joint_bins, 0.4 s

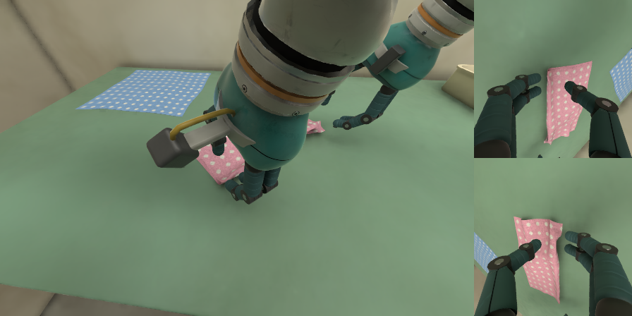R joints 78 60 -82 102 -106 49 21, 518 -148 65, 31 28 -91, -66 -62 -42, 36, tips 0 -27 146, 12 27 147, -12 26 147. L joints 95 25 -95 116 -111 93 156, 346 40 66, 31 29 -91, 67 61 42, 36, tips 0 27 146, 12 -26 147, -12 -26 146. Torso joints 484. Base. Head 7 46. Camera 188 9 242, 69 8 -72, 12 -99 0

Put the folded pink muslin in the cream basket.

147 123 129 119 154 166 136 73 128 128 128 128 128 128 128 128 128 129 163 145 142 144 108 86 73 128 128 128 128 128 128 128 128 128 128 128 128 128 128 128
